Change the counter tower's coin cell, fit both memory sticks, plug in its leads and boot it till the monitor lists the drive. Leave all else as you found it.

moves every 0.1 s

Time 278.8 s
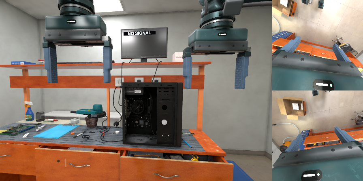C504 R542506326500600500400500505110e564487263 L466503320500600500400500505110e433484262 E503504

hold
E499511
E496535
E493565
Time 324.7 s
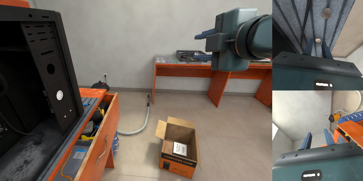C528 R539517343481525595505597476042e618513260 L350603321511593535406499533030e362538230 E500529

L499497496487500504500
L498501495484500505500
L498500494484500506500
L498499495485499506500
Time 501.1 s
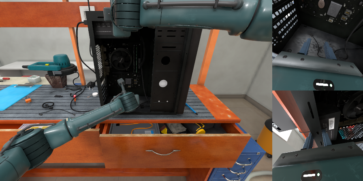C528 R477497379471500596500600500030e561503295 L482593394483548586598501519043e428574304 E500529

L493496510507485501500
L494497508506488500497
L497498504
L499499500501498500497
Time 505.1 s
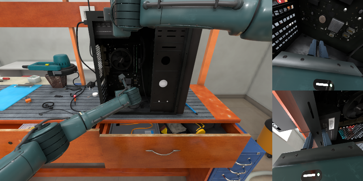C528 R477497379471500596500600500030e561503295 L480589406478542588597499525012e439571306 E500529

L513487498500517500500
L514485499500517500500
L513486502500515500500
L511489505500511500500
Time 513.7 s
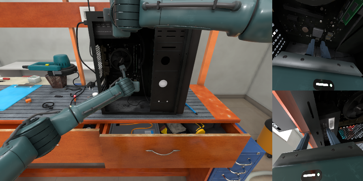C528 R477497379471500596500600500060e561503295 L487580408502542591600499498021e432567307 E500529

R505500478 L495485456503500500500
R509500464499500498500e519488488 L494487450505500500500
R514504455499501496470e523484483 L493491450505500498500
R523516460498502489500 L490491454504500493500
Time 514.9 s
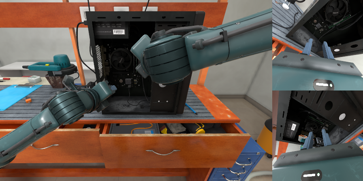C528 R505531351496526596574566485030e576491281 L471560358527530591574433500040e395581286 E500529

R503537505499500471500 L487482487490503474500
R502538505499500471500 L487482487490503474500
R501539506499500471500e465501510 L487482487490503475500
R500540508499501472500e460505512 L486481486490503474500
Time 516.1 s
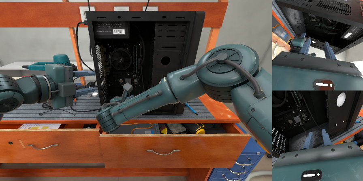C528 R496578371538525589592499461030e537525304 L461546347556524580513403520045e383583272 E500529

hold
hold
hold
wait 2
L500500501
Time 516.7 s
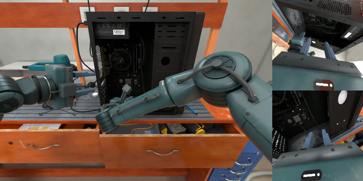C528 R496579371538524589592500461030e537526305 L461546347556524580514403519045e383583272 E500529

hold
hold
hold
R504505515e506514505
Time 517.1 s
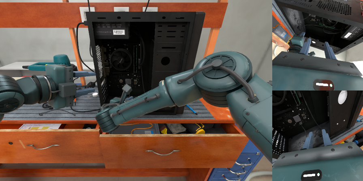C528 R496579372538524589592500461030e537526305 L461546347556524580514403519045e383583272 E500529

R509511530e510525508 L500501500
R512514538e509530508 L501501501
R512514539e505529506
R512515541501500501500
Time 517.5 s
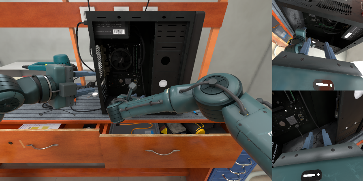C528 R501585389538525589592500460030e540538308 L461546347556524580514403519045e383583272 E500529

R512515542e497531502
R511513537
R511511531
R508507524
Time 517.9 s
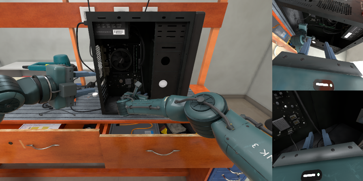C528 R507591404539524589592501460030e538549308 L461546347556524580514403519045e383583272 E500529

R506505519
R505504516e493516497
R505504513
R503502507
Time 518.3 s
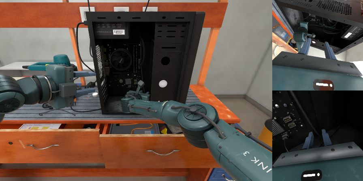C528 R509592410538525589592501460030e534556306 L461546347556524580514403519045e383583272 E500529

hold
R500500500
hold
R501500501500500500495
hold
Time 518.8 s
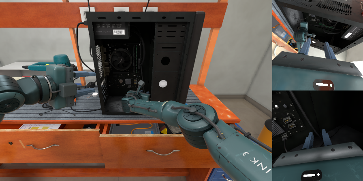C528 R509592411538524589592501461030e534556306 L461546347556524580514403519045e383583272 E500529

hold
hold
hold
hold
R500500500500500500495
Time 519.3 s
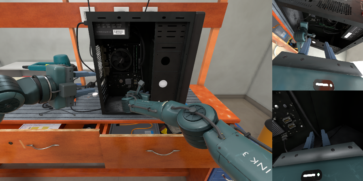C528 R509592411538524589592501461025e534556306 L461546347556524580514403519045e383583272 E500529

hold
R500500500500500500495
hold
R500500500500500500495
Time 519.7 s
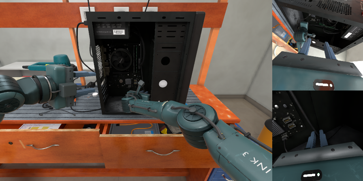C528 R509592411538524589592501461015e534556306 L461546347556524580514403519045e383583272 E500529

hold
R500500500500500500497
hold
R500500500500500500497
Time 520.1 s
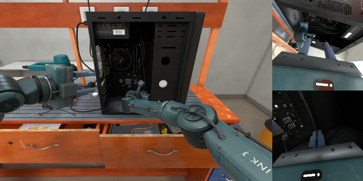C528 R509592411538524589592501461005e534556306 L461546347556524580514403519045e383583272 E500529

hold
hold
hold
R495493497501498499500
R490484494503495499505
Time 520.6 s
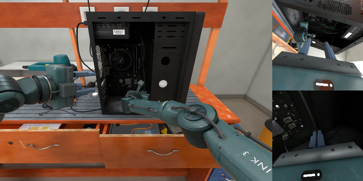C528 R508591410537524590592501462004e535555307 L461546347556524580514403519045e383583272 E500529

R484474491504491499500
R480468488505489499500
R479461485507488500500
R482458484507487502500
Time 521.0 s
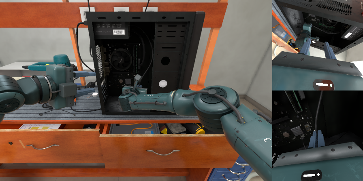C528 R500578405523516596597502477004e544544309 L461546347556524580514403519045e383583272 E500529

R487457484507487504500
R491457484507488507500e528471497 L500500500
R492457484507488508500e528473495
R493456482507487509500e529476494
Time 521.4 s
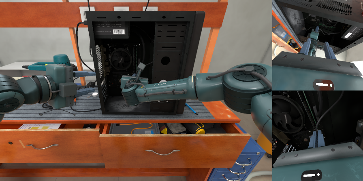C528 R495559398503507600599513496004e556531308 L461546347556524580514403519045e383583272 E500529

R495461480505487511500
R497468478502487514500
R498476474498486518500
R500481470494484520500
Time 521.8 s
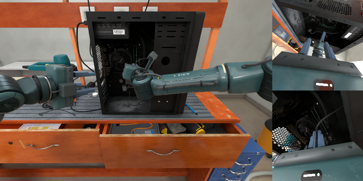C528 R494544387482502598593533516004e571525304 L461546347556524580514403519045e383583272 E500529

R502483468492483521500
R502483467492484522500
R501484469493485521500
R501486471492485521500e531509486
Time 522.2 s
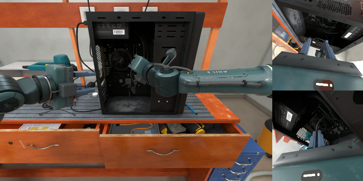C528 R494537373458503591571563531004e589527298 L461546347556524580514403519045e383583272 E500529

R501490475491484520500
R501496480489483519500
R501505490487484517500
R500512498486484514500 L501501500500500500515
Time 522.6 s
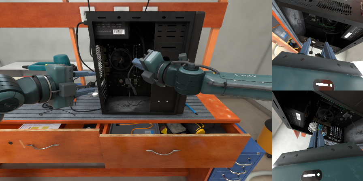C528 R495534364437502577542585532004e599534293 L461546347556524580514403519045e383583272 E500529

R499515502485483514500 L506503498500500499500
R500515502484482514500 L514505495501500498500
R500515501485483514500 L524509491502499496500
R501514500486485513500 L532513488503499495500
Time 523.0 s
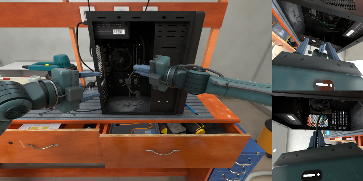C528 R495541365418502558515597518004e603541292 L467548345556521580510402518060e387587273 E500529

R500510500489488510500 L535514487503499494500
R500507500492491506500 L535513486503499494500
R499504500496495503500 L536513486504499494500
R500501500 L535512486504499494500
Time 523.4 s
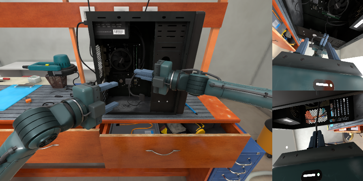C528 R495544365411499546503600507004e602543292 L482554339556511582501401513060e399599274 E500529

L528510489503500495500
L518506493502500497500
L508504497
hold
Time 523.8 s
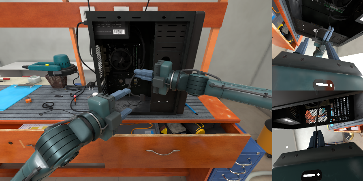C528 R495544365411499546503600507004e602543292 L491557336556506583496401510060e408606272 E500529

hold
hold
L505502505501498500493
L511505511502497500500
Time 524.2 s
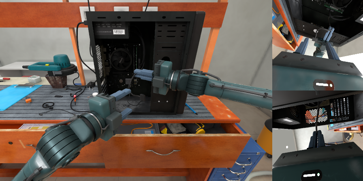C528 R495544365411499546503600507004e602543292 L491558337555505583496401509056e409606273 E500529

L514506514503496500493
L514506514504496500493
L511504512503497500493
L507501510501499500493
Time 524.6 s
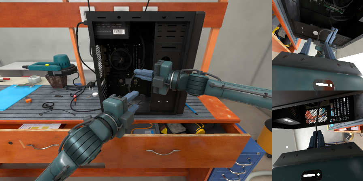C528 R495544365411499546503600507004e602543292 L497560343551502586495400505042e417609273 E500529

L506500510500500500494
L506501510
L506500509
L504500508
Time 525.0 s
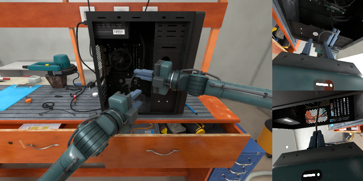C528 R495544365411499546503600507004e602543292 L500560347551502586495400505036e420608276 E500529

L502500505
hold
hold
L500500500500500500464
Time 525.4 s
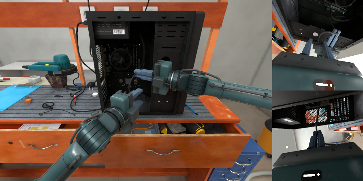C528 R495544365411499546503600507004e602543292 L500560348551502586495400505036e420608277 E500529

L500500500
hold
hold
hold
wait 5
